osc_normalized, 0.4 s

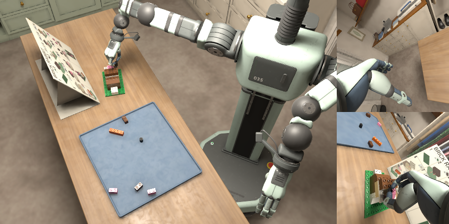R 87 -691 110, 0 2 -100, 98 -18 -1, 5, tips 15 26 91, 16 49 91, 6 38 53, -8 37 47. L 571 91 390, 0 0 -100, -100 0 0, 81, tips 13 10 103, 18 -89 104, 3 -89 105, -11 -90 102. Base. Camera 996 -12 1280, -53 -23 -82, -41 91 0

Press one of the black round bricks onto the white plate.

[0.001, -0.005, -0.013, 0.021, 0.032, 0.022, 1.00, 0.000, 0.000, 0.000, 0.000, 0.000, 0.000, 0.000, 0.000, 0.000, 0.000, 0.000, 0.000, 0.000, 0.000, 0.000, 0.000, 0.000, 0.000, -1.00, 0.000, 0.000, 0.000, 0.000, 0.000, 0.000, 0.000, 0.000, 0.000, 0.000, 0.000, 0.000, 0.000, 0.000, 0.000]
